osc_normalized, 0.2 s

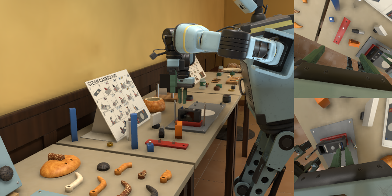R 392 41 979, 0 0 -100, 97 -26 0, 13. L 420 306 1103, 0 0 -100, 0 -100 0, 110. Base. Camera 336 1707 1376, 14 -97 -22, -99 -14 -2

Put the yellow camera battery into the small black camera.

[0.000, -0.173, 0.056, 0.000, 0.000, 0.000, 0.77, 0.000, 0.000, 0.000, 0.000, 0.000, 0.000, -1.00, 0.000, 0.000, 0.000]
